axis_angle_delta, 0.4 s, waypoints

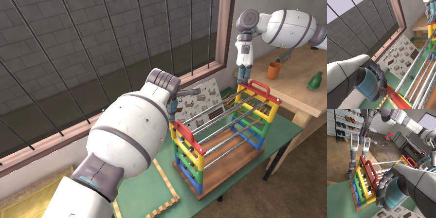R 662 -208 417, 5 -7 -100, -62 78 -9, 23, tips 22 33 153, 34 76 154, 9 77 155. L 661 215 423, -1 2 -100, -92 40 2, 23, tips 21 -34 153, 34 -78 154, 9 -78 155. Base. Camera 211 444 918, 68 -30 -67, -51 -85 -13

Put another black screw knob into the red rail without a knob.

right position: 0.0 0.0 0.0; gripper: 0.8; thumb: 0.0 1.2 -0.3; index: -0.1 -0.6 -0.2; middle: -0.1 -0.6 -0.2
left position: 0.0 0.0 -0.4; rotation: -0.19 -0.53 0.82 0.1; gripper: 0.9; thumb: 0.1 -1.3 -0.3; index: -0.1 0.5 -0.1; middle: 0.0 0.6 -0.2
base: 0.0 0.1 0.0
